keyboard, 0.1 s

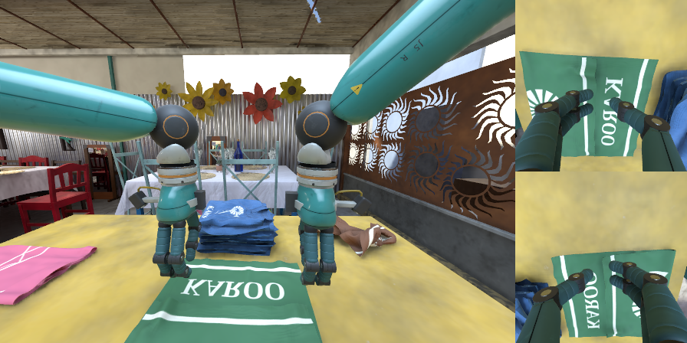R 89 213 263, -1 100 0, -4 0 -100, 22, tips 0 -20 146, 12 19 147, -12 20 146. L -132 214 280, 0 100 -1, 6 1 100, 22, tips 0 21 145, 12 -19 147, -12 -19 146. Base. Head 0 10. Camera 1098, 0 17 98, 100 0 0

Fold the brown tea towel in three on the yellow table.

L> x1 B 0 -12 0.0
